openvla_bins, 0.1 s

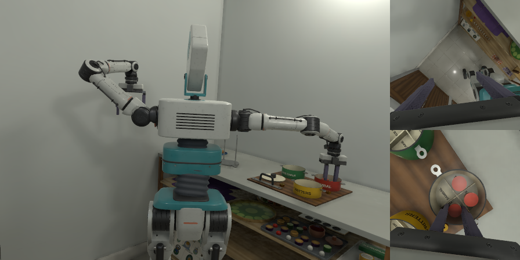R 748 299 1565, -6 99 15, 99 8 -13, 38. L -364 -94 1588, -6 99 15, 100 5 7, 128. Base. Camera 527, 6 -99 -15

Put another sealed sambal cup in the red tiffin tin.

128 128 128 128 128 128 88 128 128 128 128 128 128 255 128 128 128
